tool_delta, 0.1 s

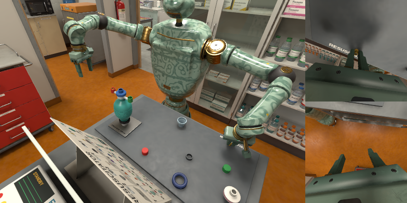R -363 388 772, 0 100 0, -35 0 -94, 70. L 384 591 457, 12 93 34, -94 0 34, 13. Base. Camera 625, 1 61 79, 100 -2 0

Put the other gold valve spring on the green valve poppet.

L498504494500500500497 B500500500
